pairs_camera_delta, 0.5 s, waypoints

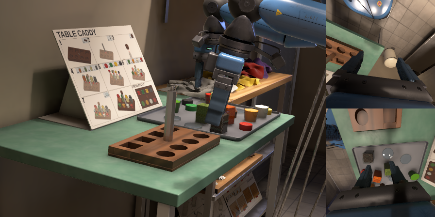R 131 -70 1582, -8 97 24, -92 -16 35, 51. L 107 8 1091, -25 94 25, -20 20 -96, 94. Base. Camera 422, 8 -97 -23

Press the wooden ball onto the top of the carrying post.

R: position x=+77 y=+14 z=+155 rotation rx=+10.3 ry=-33.1 rz=-8.5 | L: position x=+0 y=+0 z=+0 | base forward=+0 left=+0 turn_left=+0.0
